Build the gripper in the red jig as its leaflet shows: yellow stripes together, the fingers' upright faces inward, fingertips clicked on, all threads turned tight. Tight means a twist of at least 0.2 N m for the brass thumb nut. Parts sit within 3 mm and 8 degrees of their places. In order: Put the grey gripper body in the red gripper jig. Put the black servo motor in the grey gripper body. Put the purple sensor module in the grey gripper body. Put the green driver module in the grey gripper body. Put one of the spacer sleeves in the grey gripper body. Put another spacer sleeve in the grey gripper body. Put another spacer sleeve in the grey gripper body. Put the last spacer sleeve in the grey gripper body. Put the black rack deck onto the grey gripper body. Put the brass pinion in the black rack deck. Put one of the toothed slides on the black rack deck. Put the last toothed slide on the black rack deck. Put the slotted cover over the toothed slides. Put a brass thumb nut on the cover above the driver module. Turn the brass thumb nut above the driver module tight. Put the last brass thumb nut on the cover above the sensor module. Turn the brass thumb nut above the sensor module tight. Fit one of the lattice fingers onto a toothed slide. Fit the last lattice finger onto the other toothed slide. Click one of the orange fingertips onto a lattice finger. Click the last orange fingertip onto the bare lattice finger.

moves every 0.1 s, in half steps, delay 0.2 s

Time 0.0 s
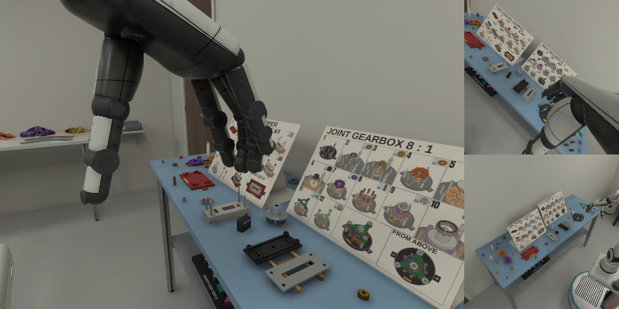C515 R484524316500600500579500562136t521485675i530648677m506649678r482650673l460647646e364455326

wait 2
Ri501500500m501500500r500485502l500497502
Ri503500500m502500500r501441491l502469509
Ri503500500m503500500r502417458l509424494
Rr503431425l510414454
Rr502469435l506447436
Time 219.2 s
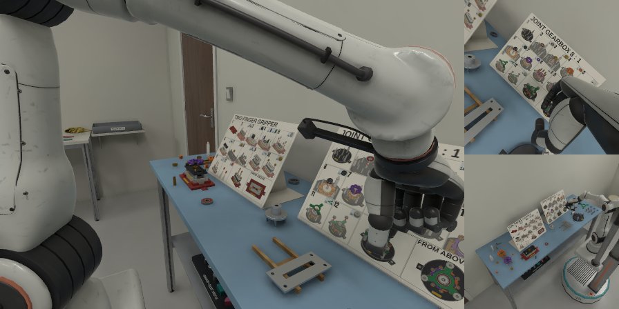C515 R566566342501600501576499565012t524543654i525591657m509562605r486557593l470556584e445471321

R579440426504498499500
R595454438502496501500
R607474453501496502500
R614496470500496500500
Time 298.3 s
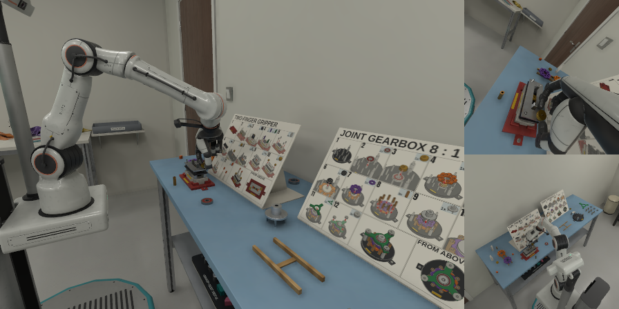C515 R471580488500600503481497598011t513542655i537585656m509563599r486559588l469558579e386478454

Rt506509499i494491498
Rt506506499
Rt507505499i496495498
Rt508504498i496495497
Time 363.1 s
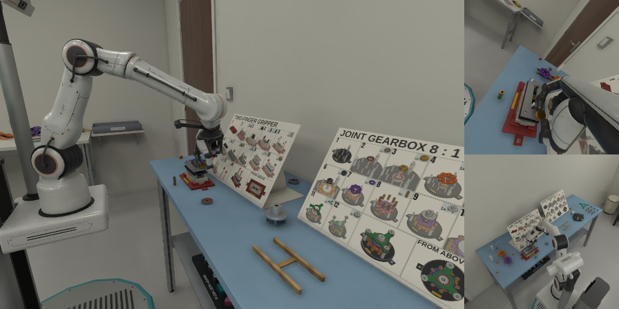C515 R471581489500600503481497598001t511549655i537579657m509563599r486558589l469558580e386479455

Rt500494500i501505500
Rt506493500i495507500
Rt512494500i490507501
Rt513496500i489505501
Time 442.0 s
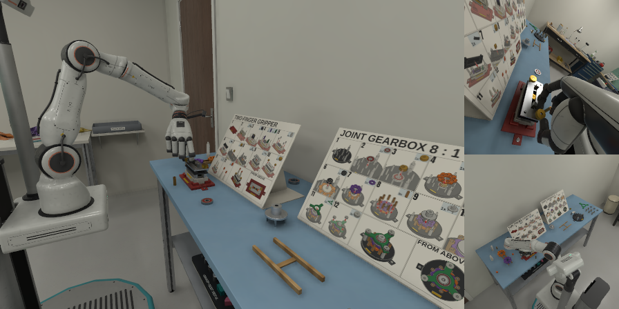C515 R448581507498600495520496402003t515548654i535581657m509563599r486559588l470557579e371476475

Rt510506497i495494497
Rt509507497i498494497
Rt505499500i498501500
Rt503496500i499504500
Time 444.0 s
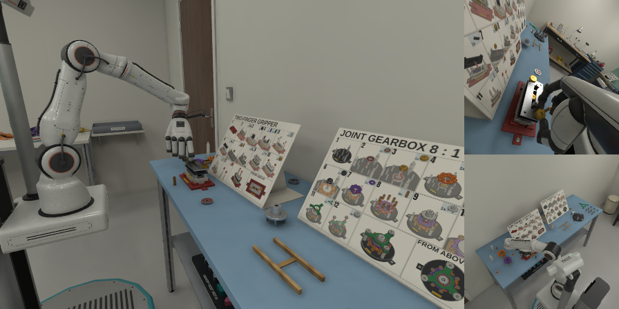C515 R448581507498600495520496402004t515547654i534582657m509563599r486559588l470557579e371475475

Rt509507497i496494497
Rt507507498
Rt504498500i499503500
Rt503495500i499506500
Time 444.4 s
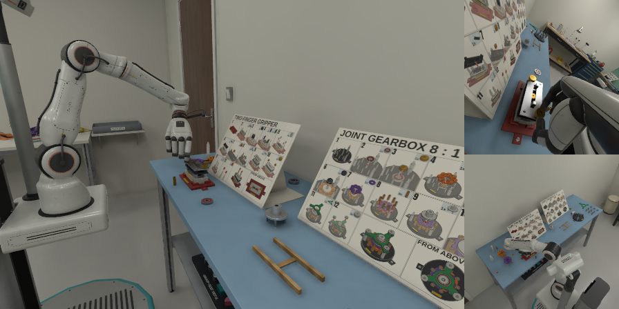C515 R448580508498600495520496402007t524545654i526582656m509563599r486559588l470557579e370475475

Rt501495500i500506500
Rt494498500i505502500
Rt488502500i511498500
Rt485505500i514495500
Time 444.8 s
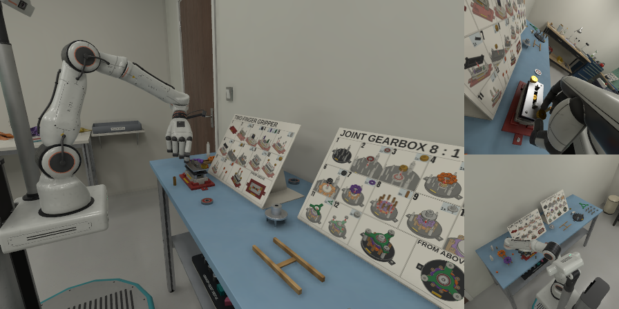C515 R449581508498600495520496402014t526540654i525588656m509563599r486559588l470557579e371476475

Rt489506500i510494500
Rt496507499i503494499
Rt503508499i497492498
Rt506509498i495490497
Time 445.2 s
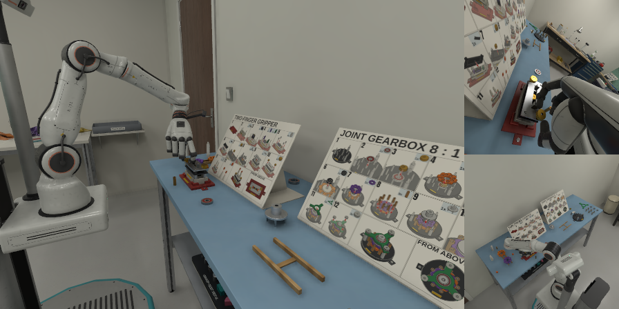C515 R448581507497600495520496402007t510545654i541584657m509563599r486559588l470557579e371476475

Rt506506499i495493498
Rt506505499
Rt507504498i494495497
Rt509504498
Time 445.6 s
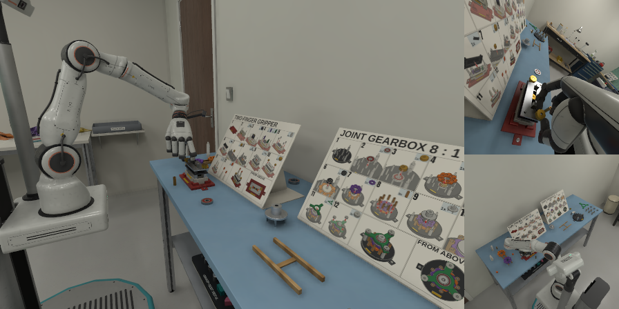C515 R448581507498600495520496402001t512549654i538580657m509563599r486559588l470557579e371476475

Rt510504497i494495496
Rt511504497i494495496
Rt511505497i494495496
Rt510506497i495494497
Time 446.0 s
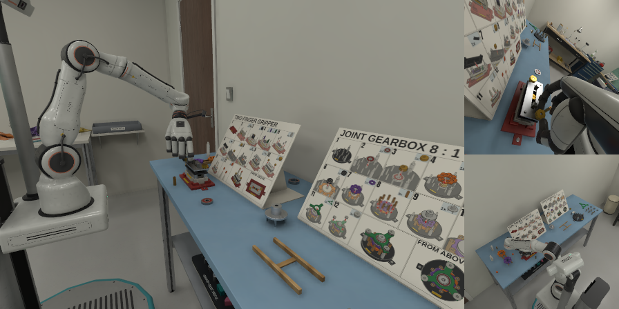C515 R448580507498600495520496402005t517547654i533582657m509563599r486559588l470557579e370475475

R502500499t508507498
Rt504499500i498502501
Rt503496500i499505501
Rt502495500i499506500
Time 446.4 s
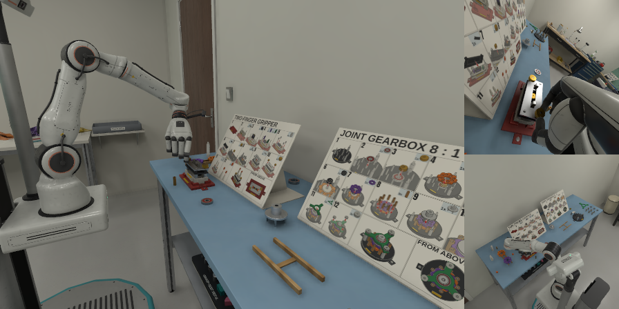C515 R448580508498600495520496402007t524545654i526583656m509563599r486559588l470557579e370475475

Rt498497500i503503500
Rt490500500i509500500
Rt485504500i513496500
Rt486506500i512494500
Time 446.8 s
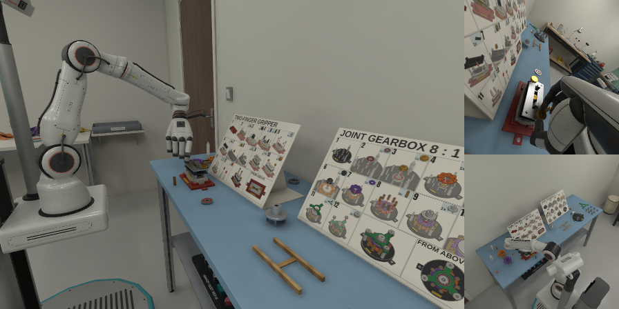C515 R449581508498600495520496402015t525540654i527588657m509563599r486559588l470557579e371476475

Rt493507499i506494499
Rt501508499i500492498
Rt506509498i495491497
Rt507507499i495492497
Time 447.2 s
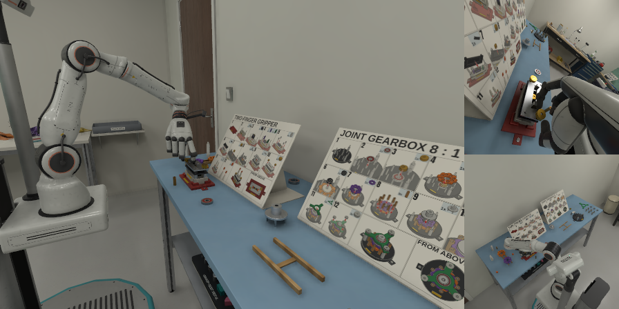C515 R448581507498600495520496402005t510547654i540583656m509563599r486559588l470557579e371476475

Rt506505499
Rt507504499i495494497
Rt508503498i494495497
Rt509503498i493495497
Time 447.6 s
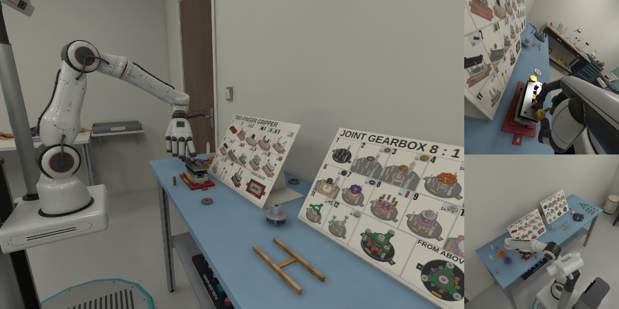C515 R448581507498600495520496402001t513550654i538580656m509563599r486559588l470557579e371476475

Rt510504498i493495497
Rt511505498i494495497
Rt510506497i495494497
Rt509506497
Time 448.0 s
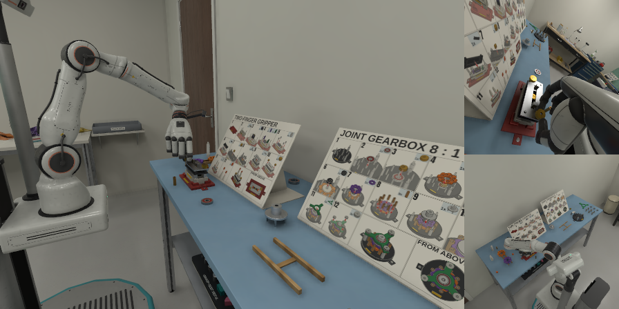C515 R448581507498600495520496402006t519546655i529583657m509563599r486559588l470557579e370475475

Rt505499500i498501500
Rt504497500i499504500
Rt503495500i499506500
Rt500496500i501504500
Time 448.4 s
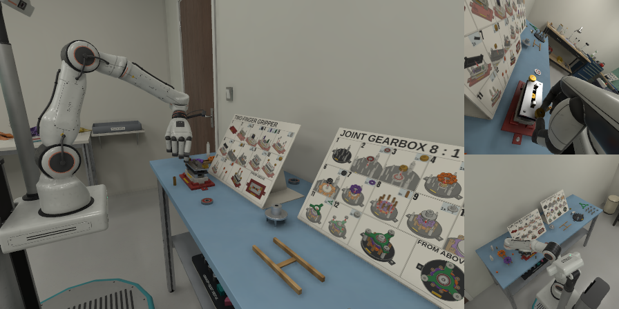C515 R448580508498600495520496402008t524544655i525584657m509563599r486559588l470557579e370475475

Rt493499500i506501500
Rt487502500i512497500
Rt485506500i514495500
Rt490507499i509494499
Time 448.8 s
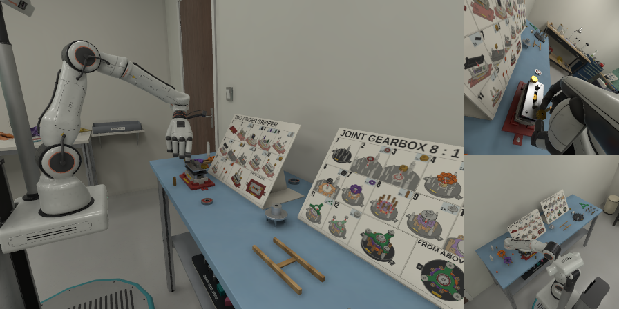C515 R449581508498600495520496402014t522540655i529588657m509563599r486559588l470557579e371476475

Rt498507499i502493499
Rt504508499i496491498
Rt506509498i494490497
Rt506506499i495493497
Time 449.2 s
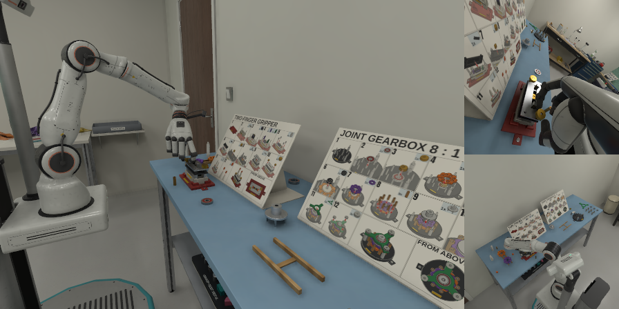C515 R448581507498600495520496402003t511548654i540581656m509563599r486559588l470557579e371476475

Rt507504499
Rt508504498i495495496
Rt509503498i494495497
Rt510504497i493495496
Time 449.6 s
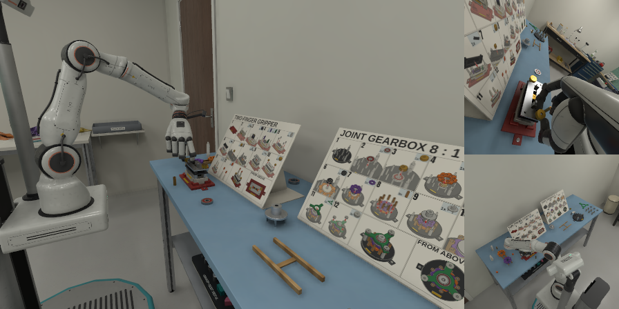C515 R448581507498600495520496402001t513549654i538580657m509563599r486559588l470557579e371476475

Rt511504497i494495496
Rt510505497i494494496
Rt509506497i496494497
Rt508507498
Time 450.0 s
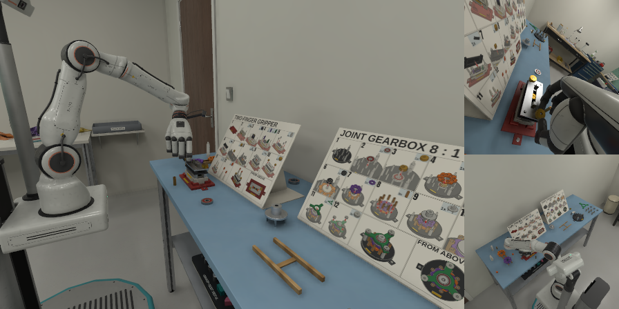C515 R448581507498600495520496402006t520545654i530583656m509563599r486559588l470557579e371476475

Rt504498501i499502501
Rt503495501i499505501
Rt501495500i499506500
Rt496498499i504503499
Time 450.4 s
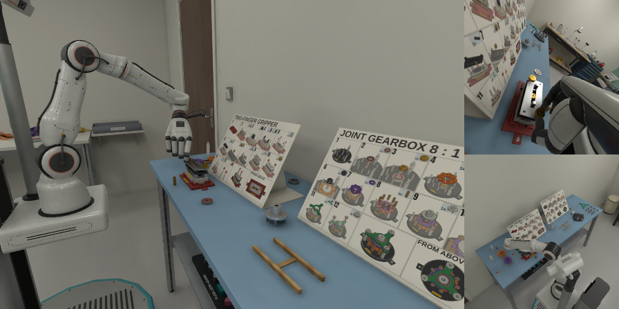C515 R448580508498600495520496402009t525543655i525584657m509563599r486559588l470557579e370475475

Rt489501500i510499500
Rt485505500i514496500
Rt487506500i511494500
Rt495507499i505494499
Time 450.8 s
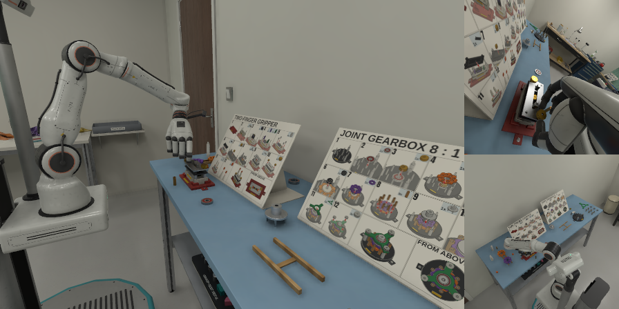C515 R449581508497600495520496402012t516542655i535587657m509563599r486559588l470557579e371476475

Rt502508499i498492498
Rt506509498i495490497
Rt507506499i495492498
Ri495494498
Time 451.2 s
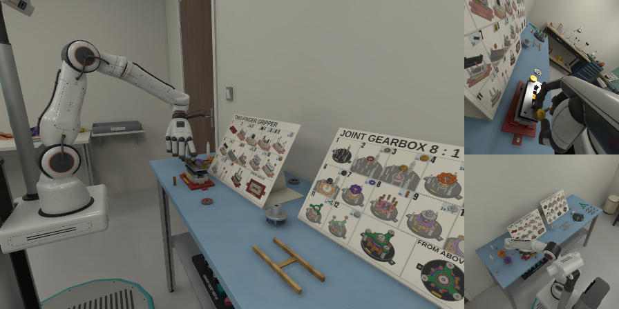C515 R448581507498600495520496402001t512550654i539580656m509563599r486559588l470557579e371476475

Rt507504498i495495497
Rt508504498i494495497
Rt510503498i494495497
Rt510504498i493495497
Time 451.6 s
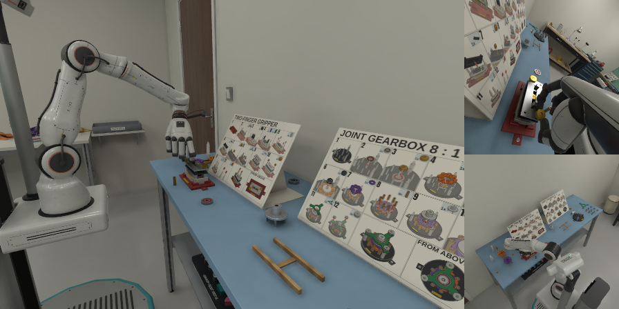C515 R448581507498600495520496402002t513549654i537581657m509563599r486559588l470557579e371476475

Rt511505497i494495496
Rt510506497i495494496
Rt509507497i498494497
Rt505499500i499501500
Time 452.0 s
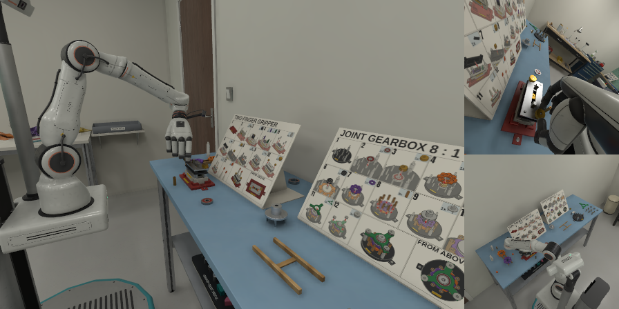C515 R448581507498600495520496402006t521545654i528583656m509563599r486559588l470557579e370475475

Rt503496500i499504501
Rt502495500i499506500
Rt498497500i501504500
Rt492500500i508501500
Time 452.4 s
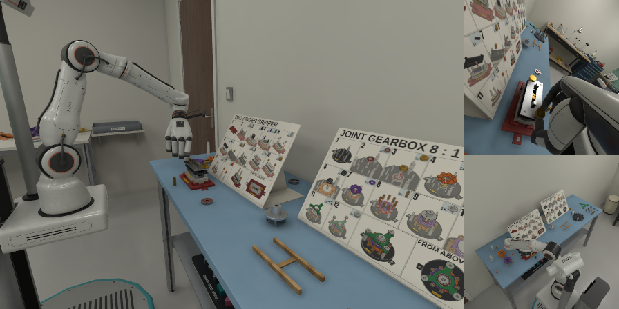C515 R448581508498600495520496402011t526542655i525586657m509563599r486559588l470557579e370476475

Rt486503500i512497500
Rt486506500i513494500
R499500498t492506499i508494499
Rt499507499i501493499
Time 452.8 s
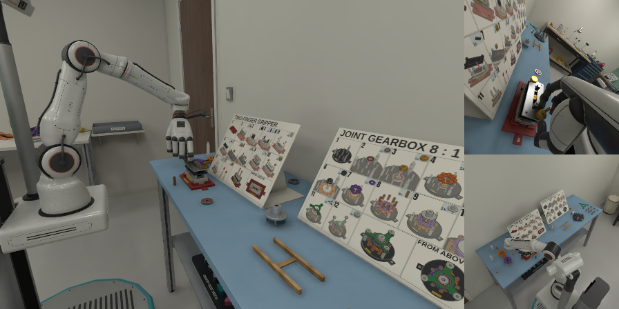C515 R449581508497600495520496402012t515542654i535587657m509563599r486559588l470557579e371476475

Rt505509499i496491498
Rt506509498i494491497
Rt506505499
Rt507504498i495494497
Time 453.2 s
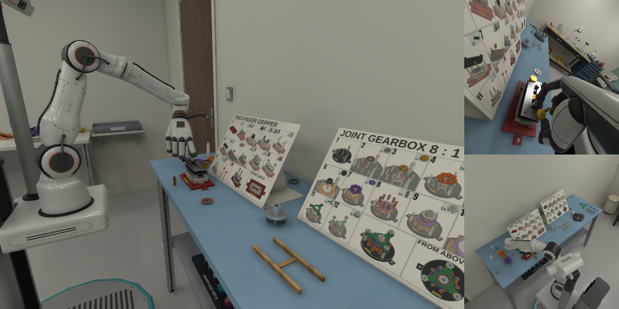C515 R448581507498600495520496402000t512550654i539580657m509563599r486559588l470557579e371476475

Rt508503498i495495497
Rt509503498i494495497
Rt510504498i494495497
Rt511505498i494495497
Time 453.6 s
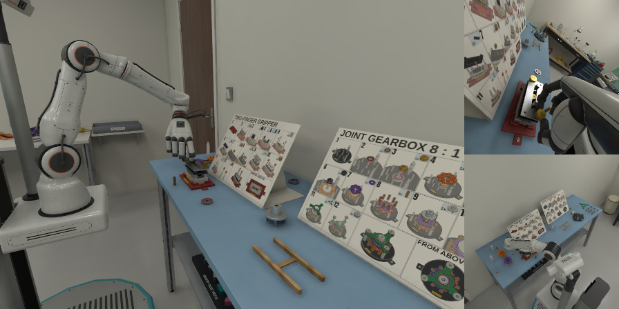C515 R448581507498600495520496402003t514548654i536581657m509563599r486559588l470557579e371476475

Rt510506497i494494496
Rt509507497i496494497
Rt508507497
Rt504498500i499503500
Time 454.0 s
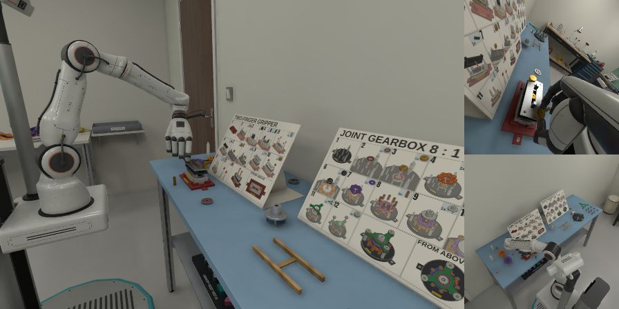C515 R448581508498600495520496402006t522545654i527582656m509563599r486559588l470557579e371476475

Rt503495500i499506500
Rt501496500
Rt495498500i505502500
Rt488502500i511498500
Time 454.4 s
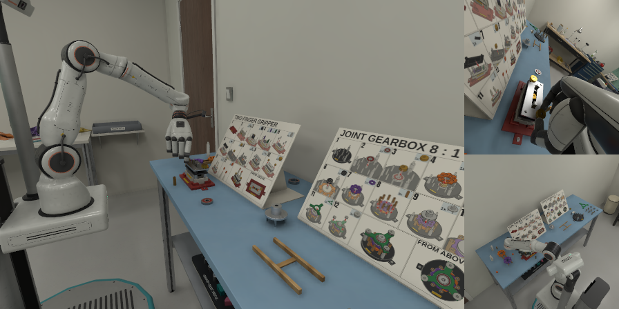C515 R449581508498600495520496402013t526541655i525587656m509563599r486559588l470557579e371476475

Rt485505500i514495500
Rt489506500i510494500
Rt496507499i503494499
Rt503508499i497492498
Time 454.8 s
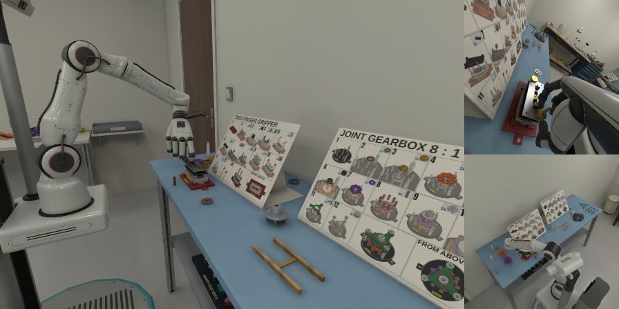C515 R449581508497600495520496402009t512543655i538585657m509563599r486559588l470557579e371476476

Rt506509498i495490497
Rt507506499i496493498
Ri496494497
Rt507504498i494495497
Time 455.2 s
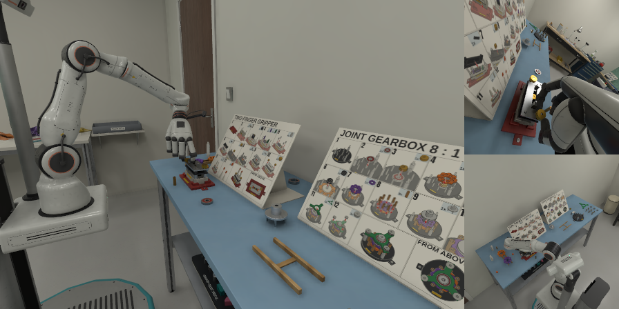C515 R449581507498600495520496402001t512550654i539580657m509563599r486559588l470557579e371476475

Rt509503498i494495497
Rt510503497i493495496
Rt511504497i494495496
Rt510505497i494494496
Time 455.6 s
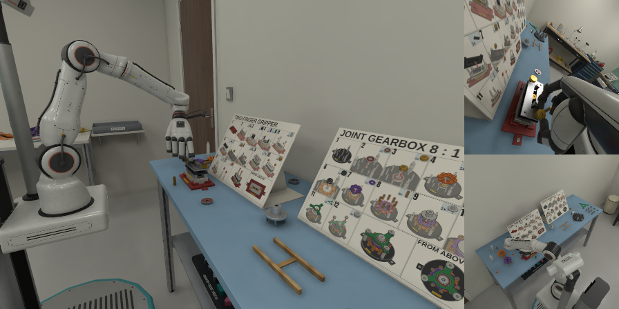C515 R448581507498600495520496402004t515547655i534582657m509563599r486559588l470557579e371476475

Rt510506497i496494497
hold
Rt505499500i499502500
Rt503496500i499505501
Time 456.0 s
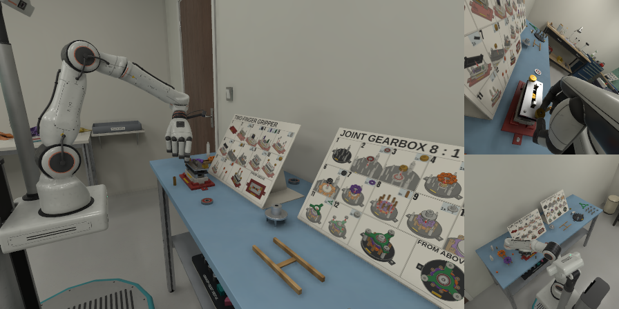C515 R448581508498600495520496402007t524545654i526582656m509563599r486559588l470557579e371476475

Rt502495500i499506501
Rt497497500i502503500
Rt490500500i508500500
Rt485504500i513496500
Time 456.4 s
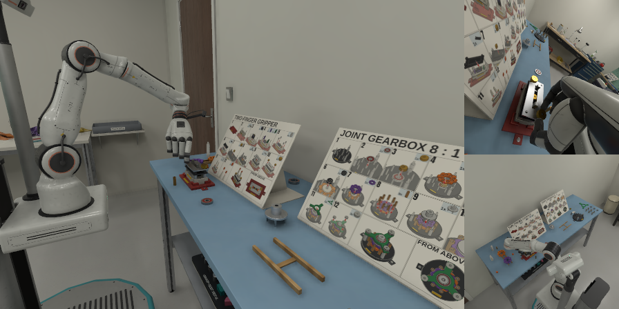C515 R449581508498600495520496402014t526540654i526588657m509563599r486559588l470557579e371476476

Rt486506500i513494500
Rt494507500i507494499
Rt501508499i500492498
Rt506509498i495491497
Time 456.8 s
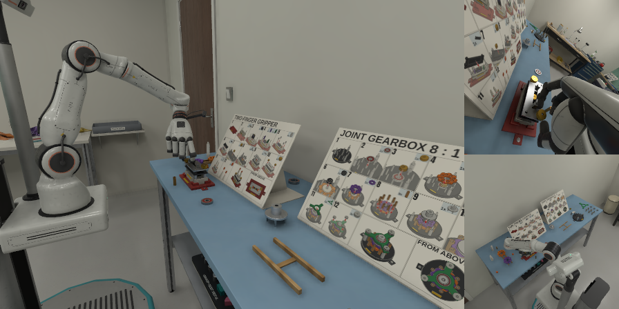C515 R449581507497600495520496402008t510544654i540584657m509563599r486559588l470557579e371476476

Rt507507499i495492498
Rt506505499i495494498
Rt507504498i495494497
Rt508503498i494495497
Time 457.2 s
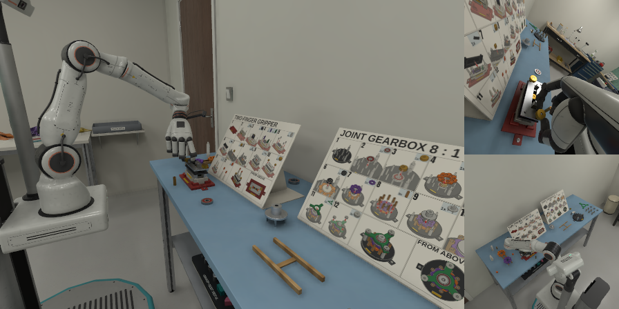C515 R449581507498600495520496402000t512550654i539580657m509563599r486559588l470557579e371476475

Rt509503498i494495497
Rt510504498i493495497
Rt511505497i494495496
Rt510506497i495494496
